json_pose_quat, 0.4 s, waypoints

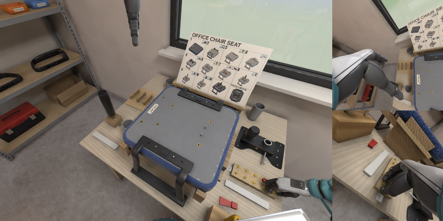R 206 -504 39, 0 0 -100, 64 77 0, 17, tips 15 31 125, 24 63 125, 6 63 125. L 561 14 590, 0 0 -100, -100 0 0, 96, tips 15 12 123, 21 -106 124, 4 -106 125. Base. Camera 120 -11 746, 66 -9 -75, -14 -99 0
{"right": {"position": [0.206, -0.504, 0.039], "rotation": [0.001, 0.338, 0.941, 0.000], "gripper": 0.017, "thumb": [0.015, 0.031, 0.125], "index": [0.024, 0.063, 0.125], "middle": [0.006, 0.063, 0.125]}, "left": {"position": [0.561, 0.014, 0.590], "rotation": [0.000, -0.707, 0.707, 0.000], "gripper": 0.096, "thumb": [0.015, 0.012, 0.123], "index": [0.021, -0.106, 0.124], "middle": [0.004, -0.106, 0.125]}, "base": [0.000, 0.000, 0.000]}

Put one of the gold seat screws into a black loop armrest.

{"right": {"position": [0.206, -0.505, 0.035], "rotation": [0.002, 0.338, 0.941, -0.001], "middle": [0.006, 0.064, 0.125]}}
